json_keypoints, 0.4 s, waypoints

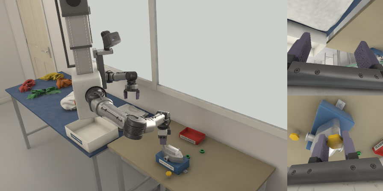R 405 -357 147, 0 0 -100, 39 92 0, 32. L 326 220 190, -13 -32 -94, 79 -61 9, 94. Base. Camera -3 -1705 1173, 19 87 -45, 97 -25 -6
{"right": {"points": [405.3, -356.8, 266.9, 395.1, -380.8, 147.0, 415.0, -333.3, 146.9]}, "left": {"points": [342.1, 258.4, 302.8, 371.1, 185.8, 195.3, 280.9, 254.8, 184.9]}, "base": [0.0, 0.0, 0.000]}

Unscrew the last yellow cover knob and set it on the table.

{"right": {"points": [404.9, -356.9, 267.0, 415.3, -374.5, 147.0, 394.6, -339.9, 146.9]}, "left": {"points": [342.2, 258.4, 303.0, 371.1, 185.9, 195.5, 280.9, 254.9, 185.1]}}
